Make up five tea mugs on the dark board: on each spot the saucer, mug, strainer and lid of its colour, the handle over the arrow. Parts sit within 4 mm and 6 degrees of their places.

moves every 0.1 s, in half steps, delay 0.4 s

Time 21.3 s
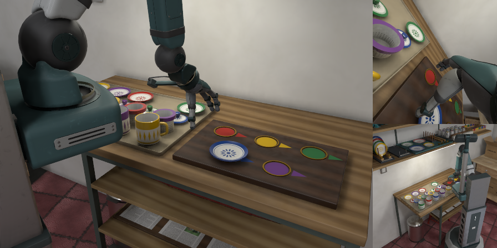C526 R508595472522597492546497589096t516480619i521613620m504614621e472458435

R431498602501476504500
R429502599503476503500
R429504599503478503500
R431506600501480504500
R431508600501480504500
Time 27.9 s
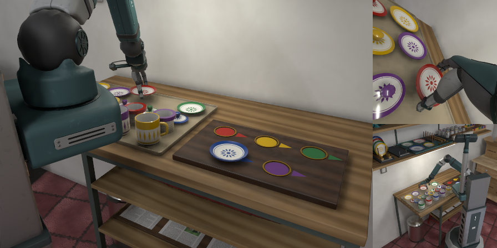C526 R457604550515599504494497600096t517489623i522606622m503606623e447480470

R581484421498520499500
R581488422500520500500
R581492422500522500500
R581494421498522499500
R581496421498522499500
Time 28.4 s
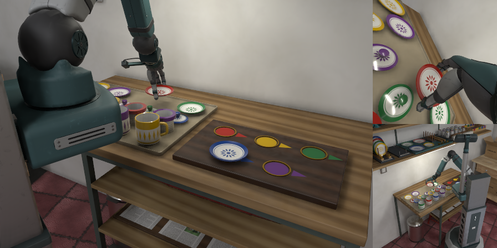C526 R476599530515599502511496599096t517489623i522606622m503606623e456470460

R582500419498524499500
R581502421500524500500
R582506419500526500500
R584510419498526499500
R583514421498526499500
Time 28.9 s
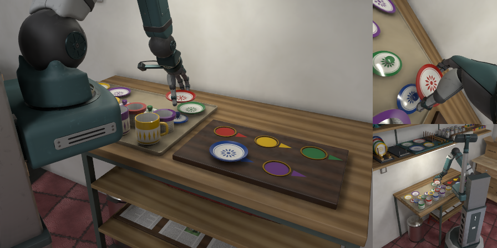C526 R496597510515599499530497595096t517489623i522606622m503606623e466465451

R579516422498524499500
R576518423499524497500
R564520434501520498500
R551520449500516500500
R533514468500510500500
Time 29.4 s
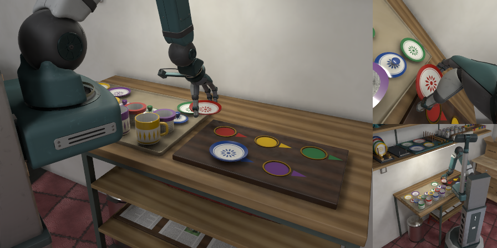C526 R517600490514599495552497586096t517489623i522606622m503606623e477466443

R516506482
R507502492500502500500
R504500495
hold
hold
